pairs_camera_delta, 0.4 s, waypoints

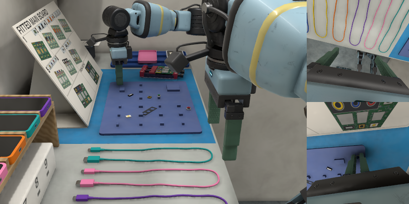R -114 -73 1146, 1 91 42, -18 -41 89, 12. L 114 52 573, 0 91 41, -4 -41 91, 110. Base. Camera 426, 0 -91 -41

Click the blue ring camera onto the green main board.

R: position x=+0 y=-9 z=-4 rotation rx=+0.0 ry=+0.0 rz=+0.0 grip=-2 | base forward=+0 left=+0 turn_left=+0.0
